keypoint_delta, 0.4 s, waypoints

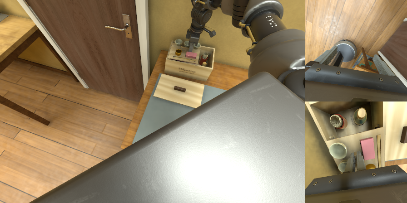R 226 593 667, 0 100 0, -26 0 -96, 7. L -502 423 64, 0 100 0, 5 0 100, 110. Base. Head -30 62. Camera 740, 0 88 47, 100 0 0

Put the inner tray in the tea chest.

R500510500498500492502500506 L500500499501500501499500501 B500500500 E502500
